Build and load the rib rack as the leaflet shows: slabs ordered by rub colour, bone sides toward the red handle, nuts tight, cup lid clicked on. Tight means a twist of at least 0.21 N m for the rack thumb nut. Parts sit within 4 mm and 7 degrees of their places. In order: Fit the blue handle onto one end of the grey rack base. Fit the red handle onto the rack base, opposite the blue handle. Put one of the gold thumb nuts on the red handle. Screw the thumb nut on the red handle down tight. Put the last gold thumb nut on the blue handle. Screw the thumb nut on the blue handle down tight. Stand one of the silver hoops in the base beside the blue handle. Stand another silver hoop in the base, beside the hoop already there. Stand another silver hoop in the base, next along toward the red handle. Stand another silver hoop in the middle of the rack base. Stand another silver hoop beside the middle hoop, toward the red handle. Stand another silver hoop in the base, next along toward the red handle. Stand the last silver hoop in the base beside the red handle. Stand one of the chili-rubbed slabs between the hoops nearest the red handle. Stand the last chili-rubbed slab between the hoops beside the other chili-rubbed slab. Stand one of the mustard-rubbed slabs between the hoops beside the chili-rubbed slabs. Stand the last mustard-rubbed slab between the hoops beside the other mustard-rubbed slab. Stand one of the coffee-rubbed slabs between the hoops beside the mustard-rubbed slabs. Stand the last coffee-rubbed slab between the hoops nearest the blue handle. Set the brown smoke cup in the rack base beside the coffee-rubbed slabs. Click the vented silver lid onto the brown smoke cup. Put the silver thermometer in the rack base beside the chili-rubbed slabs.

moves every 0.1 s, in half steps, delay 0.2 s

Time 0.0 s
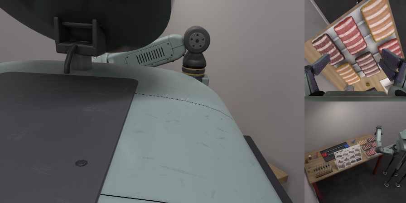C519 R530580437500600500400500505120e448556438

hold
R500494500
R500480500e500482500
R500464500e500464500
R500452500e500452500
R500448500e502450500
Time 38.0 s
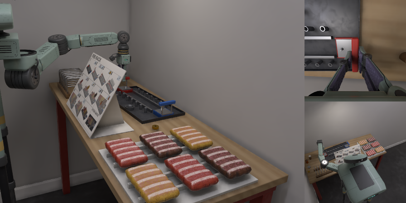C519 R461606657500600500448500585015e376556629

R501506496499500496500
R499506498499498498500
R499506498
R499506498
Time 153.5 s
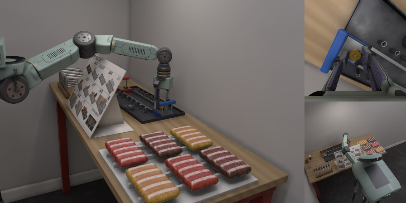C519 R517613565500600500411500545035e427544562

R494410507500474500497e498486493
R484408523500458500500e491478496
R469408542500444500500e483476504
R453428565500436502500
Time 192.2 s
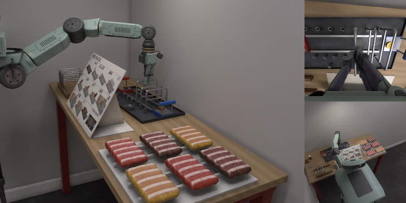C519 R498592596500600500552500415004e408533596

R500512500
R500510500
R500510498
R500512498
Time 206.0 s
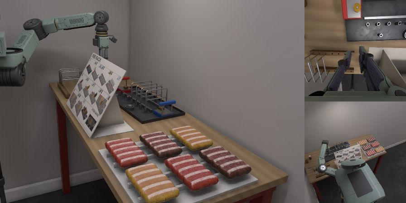C519 R430580633500600501549500413020e341539629

R396524545498502501500
R398524545
R401524544500502502500
R403522542
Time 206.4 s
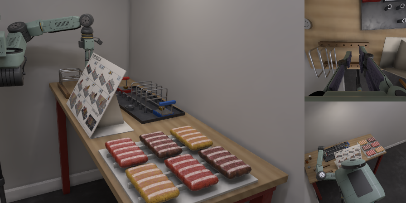C519 R405586644500600500548500412020e321544628

R406522541
R420518534500502500500
R452512519
R482504508
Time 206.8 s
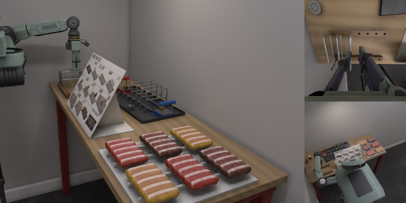C519 R389590651500600500547500412020e305550623

hold
hold
R502516500
R502532500
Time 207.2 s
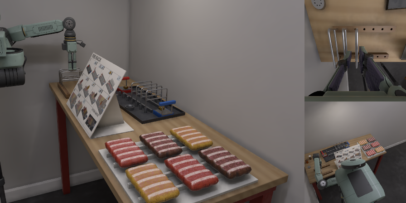C519 R386590652500600500546500411020e303550623

R500538500
R498534500
R500520500
hold
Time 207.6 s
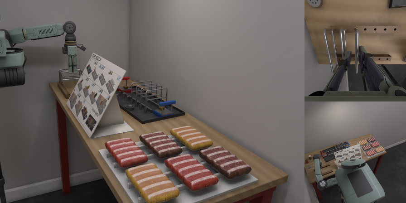C519 R386597652500600500546500411020e302553623

hold
R500500500500500500480
hold
hold
hold
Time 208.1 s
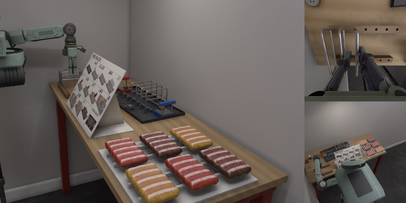C519 R386598652500600500546500411018e302554623

hold
hold
hold
hold
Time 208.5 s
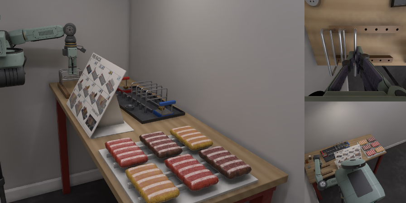C519 R386598652500600500546500411005e302554623

hold
hold
R500484500
R500456500
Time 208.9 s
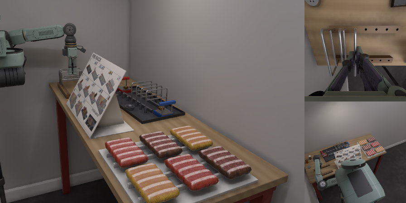C519 R386598652500600500546500411004e302554623

R505426497
R514406495500498500500
R534408488
R563420478
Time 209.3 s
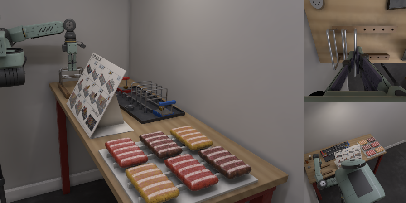C519 R387585651500600500547500412004e305547623

R586446469500498502500e580468519
R602472463e590484526
R606494462502498500500
R608506463502498499500
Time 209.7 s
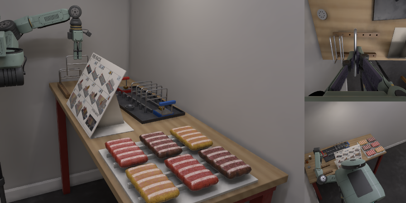C519 R401573646499600499548500412004e321540626

R606516462500498498500
R606522464500498498500
R608526463500498498500
R606526462500498498500
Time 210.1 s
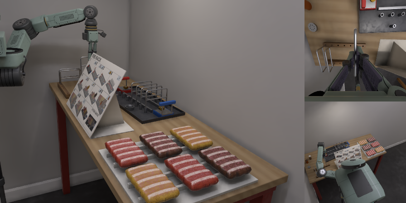C519 R424574638499600500549500413004e341538629

R606526462500498498500
R604526464500498498500
R604526464500498498500
R606526464
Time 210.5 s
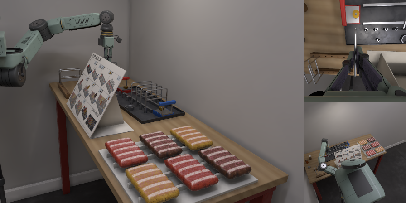C519 R447580630499600500550500414004e362539628

R608526463500498498500
R608526463
R601524465
R592524469500498498500
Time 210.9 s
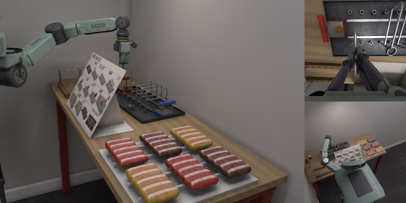C519 R472586621499600500552500414004e384542622

R570518476
R536510488
hold
hold
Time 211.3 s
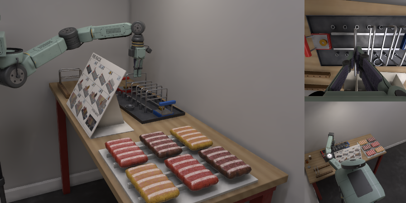C519 R486589616499600500553500415004e398546615

hold
R500504500
R500506502
R500510502
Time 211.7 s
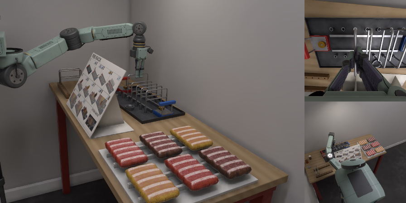C519 R486589616500600500553500415004e397546615

R500512502
R500512500
R498510500
R498510500
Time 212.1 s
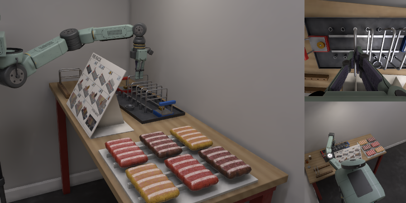C519 R486592617500600500553500415004e397547616

R500510502
R500512500
R500512500
R500512500
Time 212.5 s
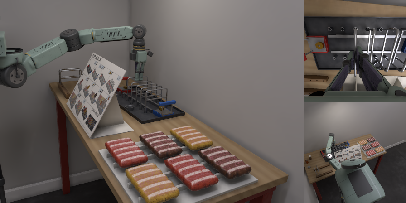C519 R486594617500600500553500415004e397548616

R500510500
R500510500
R500510500
hold
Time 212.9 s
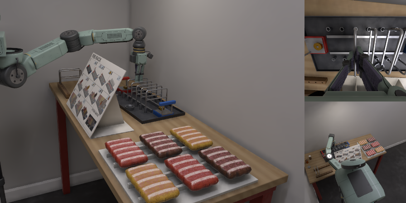C519 R486597617500600500553500415004e397549617

R500502500
hold
hold
R502502500500500500514
hold
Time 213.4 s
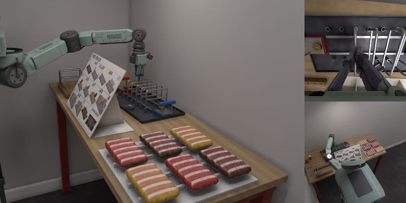C519 R486597617500600500553500415004e396549617

R500502500
hold
hold
hold
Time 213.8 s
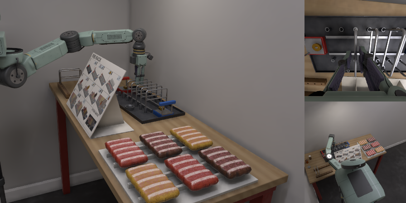C519 R486598617500600500553500415020e396549617

hold
hold
hold
R500472500
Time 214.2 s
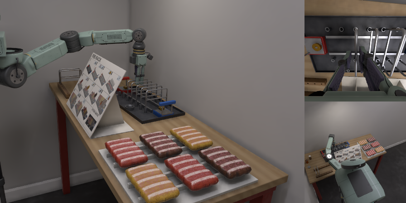C519 R486598617500600500553500415020e396549617

R500442500
R491418502
R480410507500502500500
R456416520
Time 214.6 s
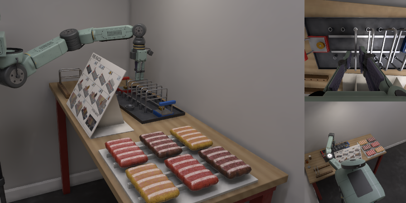C519 R485587617500600500552500415020e397545615

R431432530500502500500
R410458538
R402480540500502502500
R399498541500502502500
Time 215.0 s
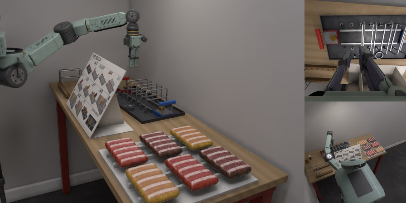C519 R472573622501600500551500414020e385537619

R399510541500502502500
R399520541
R399524541500502502500
R401524542
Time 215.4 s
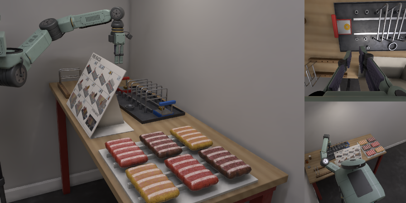C519 R448575632501600501550500413020e363536626

R399526543498502501500
R401524542
R399526541500502502500
R399524541
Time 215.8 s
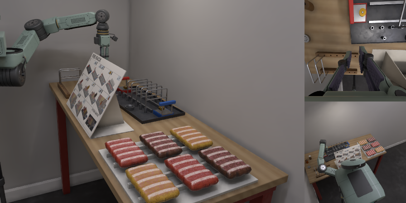C519 R430579640500600500549500413020e342539630

R399526541
R401524542498502501500
R399524541
R399524541
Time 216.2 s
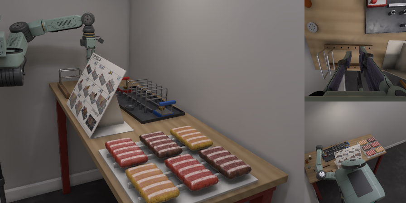C519 R406585650500600500548500412020e323544628

R401524542500502500500
R408522539
R420520532
R452512519
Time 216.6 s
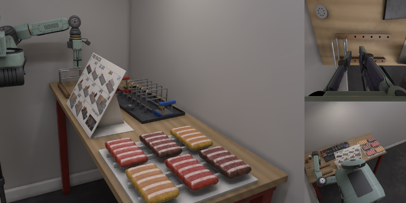C519 R388589657501600500547500412020e306549624

hold
hold
hold
R500514500
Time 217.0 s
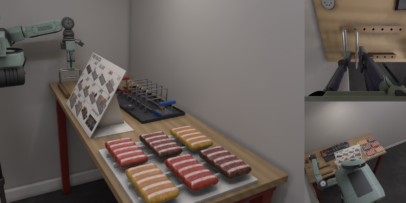C519 R382591660500600500547500412020e302551622

R500530500
R500538500
R500534500
R500520500
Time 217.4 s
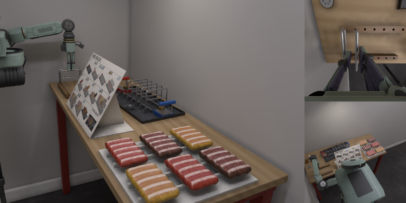C519 R382596660500600500547500412020e302553623

hold
hold
R500500498500500500480
hold
hold
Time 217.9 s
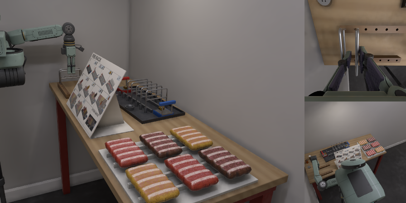C519 R382598660500600500547500412020e301555623

hold
hold
hold
hold
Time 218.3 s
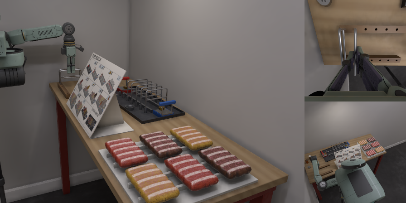C519 R382598660500600500547500412005e301555623

hold
hold
hold
R500474500
